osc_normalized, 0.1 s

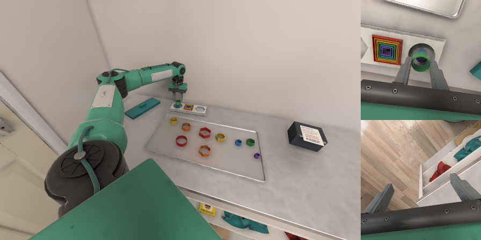R 430 -444 266, 0 0 -100, 0 100 0, 110. L 608 639 67, -1 0 -100, -55 84 0, 35. Base. Head 48 41. Camera 110 63 552, 51 56 -66, 74 -67 0

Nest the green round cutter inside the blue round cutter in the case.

[0.000, 0.000, 0.000, 0.000, 0.000, 0.000, -1.00, 0.001, 0.007, -0.011, 0.000, 0.000, 0.000, 0.42, 0.000, 0.000, 0.000, 0.000, 0.000]
